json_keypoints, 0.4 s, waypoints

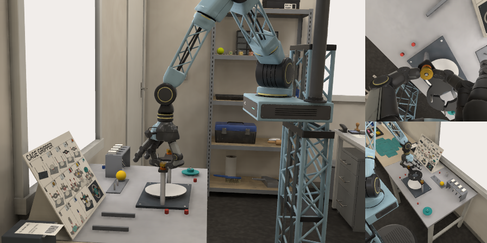R 536 325 156, 0 1 -100, 73 -68 -1, 22, tips 0 -23 157, 30 124 157, 0 22 159, -30 126 155. Base. Camera 515 1873 574, -3 -99 -15, -100 2 3
{"arm": {"points": [535.7, 323.5, 276.5, 520.7, 339.4, 156.6, 551.5, 310.6, 156.4], "thumb": [0.0, -23.4, 157.3], "index": [30.3, 124.3, 157.0], "middle": [0.0, 22.1, 159.2], "ring": [-30.3, 126.2, 155.1]}, "base": [0.0, 0.0, 0.000]}

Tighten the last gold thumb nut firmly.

{"arm": {"points": [535.3, 327.7, 277.3, 536.6, 341.9, 157.3, 537.0, 314.2, 157.2], "thumb": [0.0, -8.2, 149.6], "index": [30.3, 124.3, 156.9], "middle": [0.0, -2.3, 145.3], "ring": [-30.3, 125.8, 155.8]}}
